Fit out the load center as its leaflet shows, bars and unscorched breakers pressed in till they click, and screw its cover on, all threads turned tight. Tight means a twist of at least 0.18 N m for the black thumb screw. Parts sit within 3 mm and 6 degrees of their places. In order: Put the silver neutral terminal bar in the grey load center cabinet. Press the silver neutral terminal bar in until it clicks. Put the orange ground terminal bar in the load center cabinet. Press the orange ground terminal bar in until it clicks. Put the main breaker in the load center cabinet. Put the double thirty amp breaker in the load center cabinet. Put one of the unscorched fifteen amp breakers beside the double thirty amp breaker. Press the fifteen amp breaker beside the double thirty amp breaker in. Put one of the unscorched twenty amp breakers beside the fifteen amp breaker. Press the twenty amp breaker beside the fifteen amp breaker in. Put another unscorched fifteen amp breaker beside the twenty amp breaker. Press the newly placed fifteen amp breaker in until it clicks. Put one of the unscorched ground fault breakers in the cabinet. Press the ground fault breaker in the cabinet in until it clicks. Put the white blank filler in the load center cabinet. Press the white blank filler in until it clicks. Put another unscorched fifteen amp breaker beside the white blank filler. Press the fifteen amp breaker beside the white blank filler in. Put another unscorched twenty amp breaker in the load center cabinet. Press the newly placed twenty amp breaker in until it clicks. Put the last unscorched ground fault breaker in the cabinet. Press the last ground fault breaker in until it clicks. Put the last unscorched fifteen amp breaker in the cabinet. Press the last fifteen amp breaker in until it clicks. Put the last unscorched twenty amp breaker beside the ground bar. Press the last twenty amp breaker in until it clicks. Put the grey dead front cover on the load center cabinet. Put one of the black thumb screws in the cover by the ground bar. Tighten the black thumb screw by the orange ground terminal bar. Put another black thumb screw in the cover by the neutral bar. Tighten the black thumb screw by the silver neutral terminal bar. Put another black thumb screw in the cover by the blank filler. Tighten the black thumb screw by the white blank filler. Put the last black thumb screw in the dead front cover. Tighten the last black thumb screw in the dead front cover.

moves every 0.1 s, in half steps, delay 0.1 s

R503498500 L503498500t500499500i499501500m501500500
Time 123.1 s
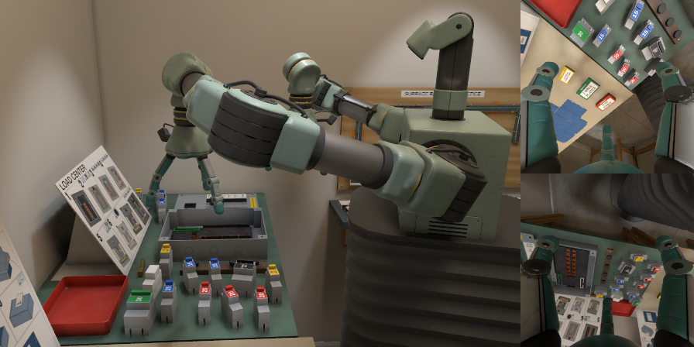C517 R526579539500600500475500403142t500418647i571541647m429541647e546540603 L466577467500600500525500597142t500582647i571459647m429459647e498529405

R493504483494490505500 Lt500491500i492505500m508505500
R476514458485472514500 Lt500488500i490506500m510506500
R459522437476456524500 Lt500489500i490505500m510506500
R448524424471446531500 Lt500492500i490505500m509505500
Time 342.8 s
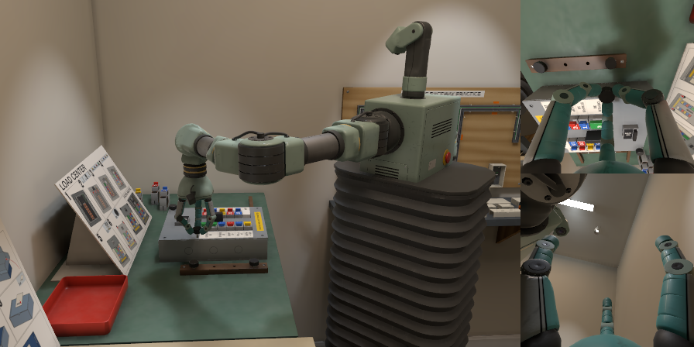C517 R607565643491401488460493592142t500418647i571541647m429541647e677643628 L456622532500600500427500431020t500517646i516491646m484491646e499559479

L443496526500354500500
L444496527500354500500
L442498527499354502500
L440500529499356502500e466500559
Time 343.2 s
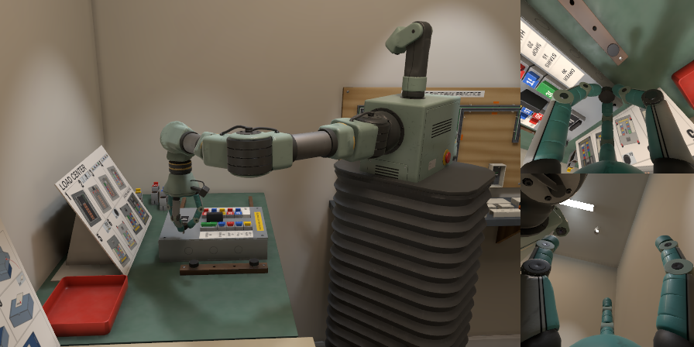C517 R608565643491401488460493592142t500418647i571541647m429541647e677643628 L446621537501600500504500400020t500517646i516491646m484491646e493558487

L436506531499366502500e463500562
L447516526502402501500
L462524520502442501500
L481520509
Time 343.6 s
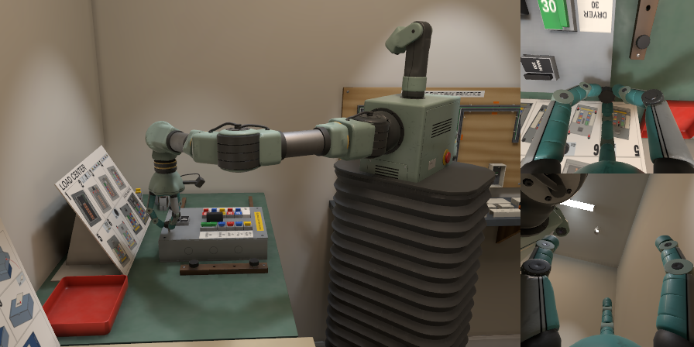C517 R608565643491401488460493592142t500418647i571541647m429541647e677643628 L437623541501600500565500424020t500517646i516491646m484491646e489558495

hold
L500500500
Lm520509489
hold
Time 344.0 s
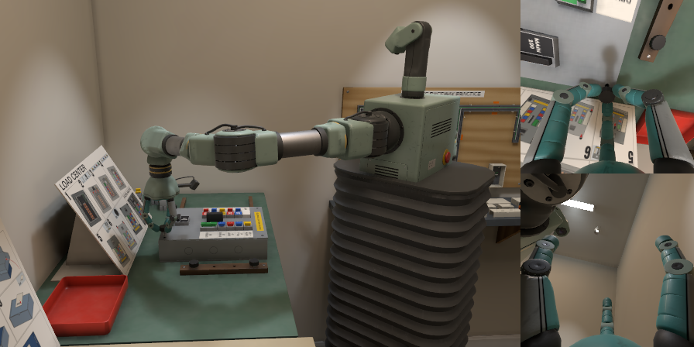C517 R608565643491401488460493592142t500418647i571541647m429541647e677643628 L434626542500600500573500431020t500517646i516491646m484491646e488559497

hold
L504500501
L504504501
L504510501
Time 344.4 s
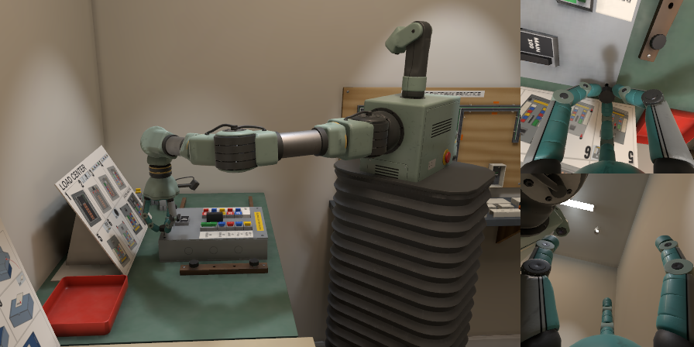C517 R607565643491401488460493592142t500418647i571541647m429541647e677643628 L434626542500600500573500431020t500517646i516491646m484490646e488560497

L503512500
L503512500
L503512500500508500500
L503508500500548500500
